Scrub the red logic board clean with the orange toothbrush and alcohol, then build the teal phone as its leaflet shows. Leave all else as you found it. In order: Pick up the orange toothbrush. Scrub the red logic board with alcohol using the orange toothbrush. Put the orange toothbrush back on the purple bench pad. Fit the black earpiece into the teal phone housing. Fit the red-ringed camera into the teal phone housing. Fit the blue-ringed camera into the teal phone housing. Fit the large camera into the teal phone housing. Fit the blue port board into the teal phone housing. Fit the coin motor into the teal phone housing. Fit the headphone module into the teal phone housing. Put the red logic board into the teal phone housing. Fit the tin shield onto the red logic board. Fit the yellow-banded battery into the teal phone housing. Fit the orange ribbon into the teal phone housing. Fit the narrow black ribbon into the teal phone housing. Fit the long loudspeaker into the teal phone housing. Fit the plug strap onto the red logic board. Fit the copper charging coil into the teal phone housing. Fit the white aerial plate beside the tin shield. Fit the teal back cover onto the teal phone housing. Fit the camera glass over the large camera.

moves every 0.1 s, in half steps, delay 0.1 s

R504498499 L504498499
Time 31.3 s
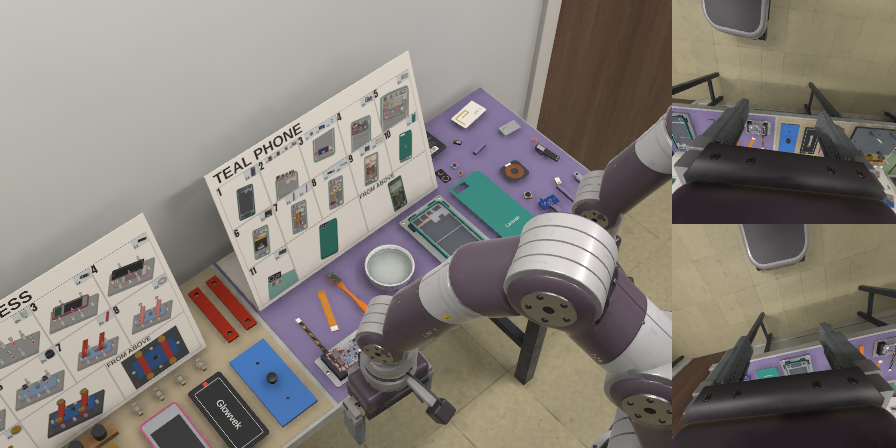C554 R576809443499600500418500443094e610692429 L505795386501600500418501443094e544682370

B503500501
B512501502
B524503504
B535504507
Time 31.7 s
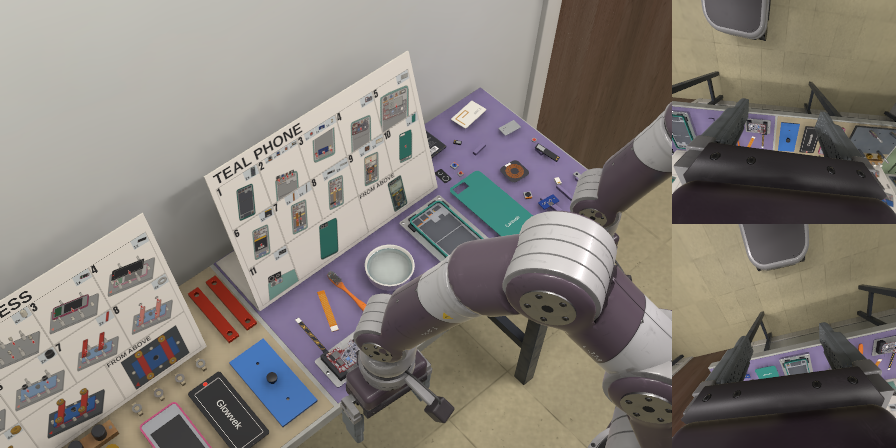C554 R574809444499600501418500442094e609692431 L504795387501600500418501443094e543682372

B545505509
B553506510
B558507511
B560507512
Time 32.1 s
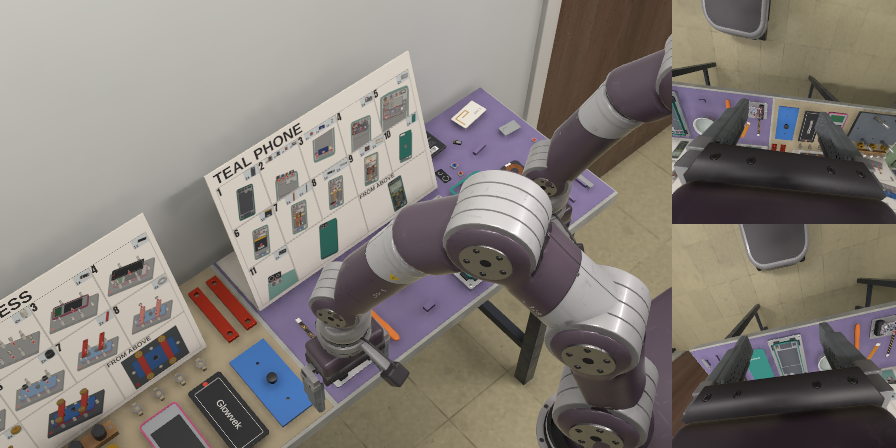C554 R558809459499600500420500440094e595692444 L489795400501600500419501441094e530682384

B561507512
B558507511
B553507510
R504498497 B546505509
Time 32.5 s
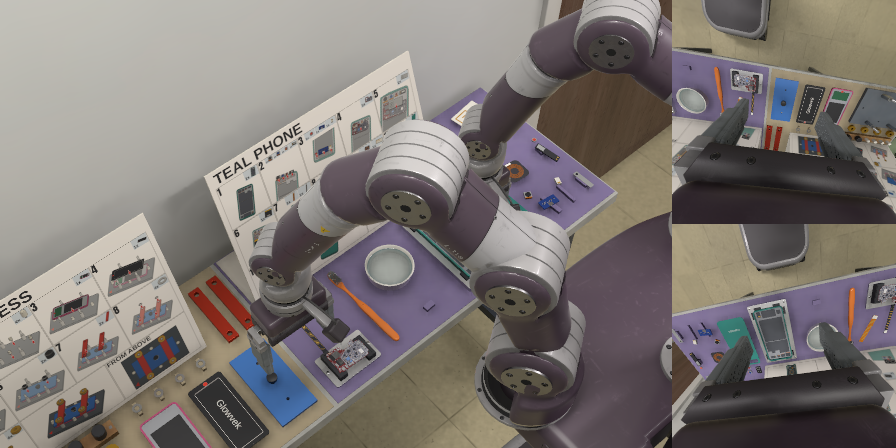C554 R537810476500600500422500437094e575692462 L470796415501600500422501438094e513682399

B537504507
B526503505
B514502503
hold
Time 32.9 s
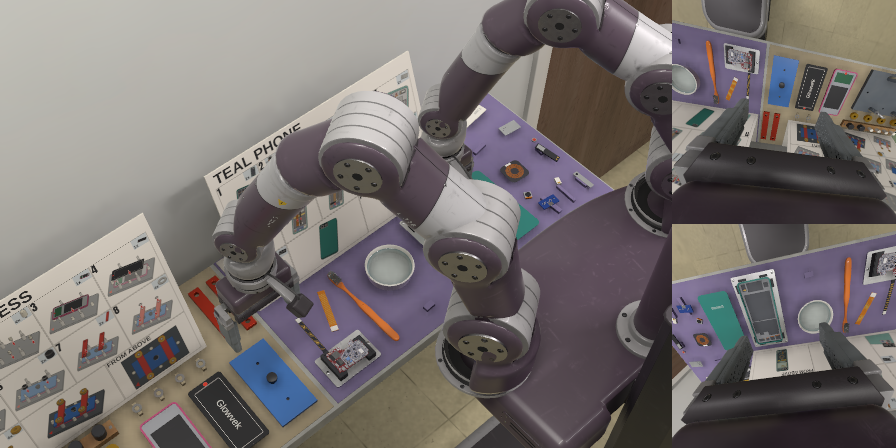C554 R526810485500600500423500436094e562692473 L460796422501600500423501436094e501682409

hold
hold
hold
hold
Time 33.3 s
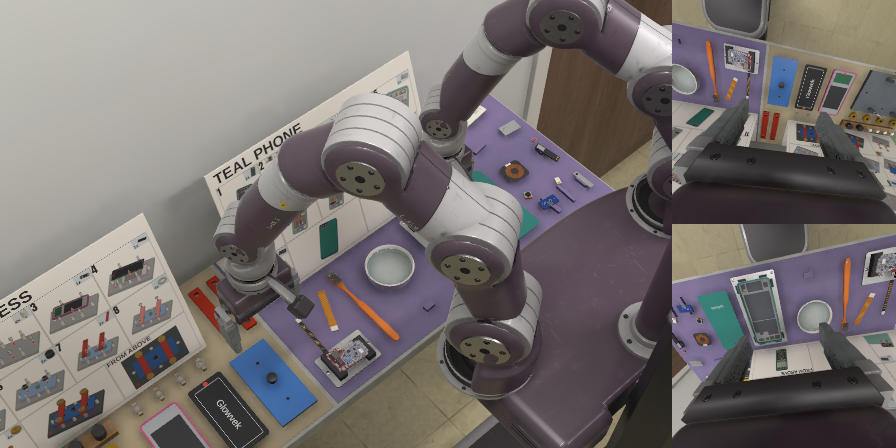C554 R526809485499600501423500436094e561692474 L461795421501600500423501436094e501682410

hold
hold
hold
R492498489500500500495
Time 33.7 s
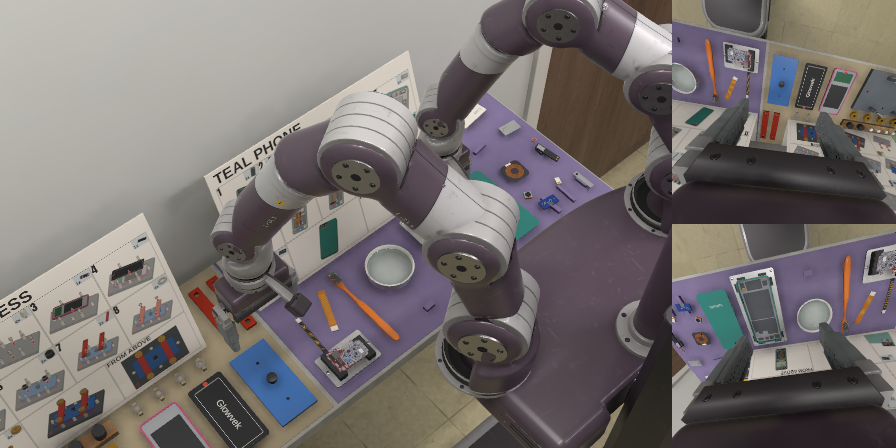C554 R526809485500600500423500436094e561692474 L460795422501600500423501436094e500682410

R476504480500500500484
R459528467
R447552455500498500488
R442564450
